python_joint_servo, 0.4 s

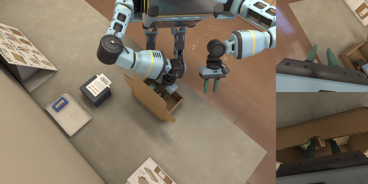R joints 133 21 -112 111 76 -87 -42, 496 -122 28, 28 -30 -91, 73 68 0, 45. L joints 141 34 -107 128 -122 80 -80, 518 120 130, 64 1 -77, 2 -100 0, 34. Torso joints 322. Base. Camera 893 -263 1039, -39 3 -92, 5 100 1
right.servo_j([2.326, 0.374, -1.950, 1.939, 1.329, -1.522, -0.740])
right.gripper.move(0.045)
left.servo_j([2.468, 0.601, -1.866, 2.233, -2.127, 1.397, -1.395])
left.gripper.move(0.034)
torso.move(0.322)
base.move(0.000, 0.000, 0.000)

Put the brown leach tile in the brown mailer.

right.servo_j([2.303, 0.374, -1.963, 1.929, 1.303, -1.507, -0.738])
right.gripper.move(0.060)
left.servo_j([2.468, 0.600, -1.866, 2.231, -2.127, 1.397, -1.396])
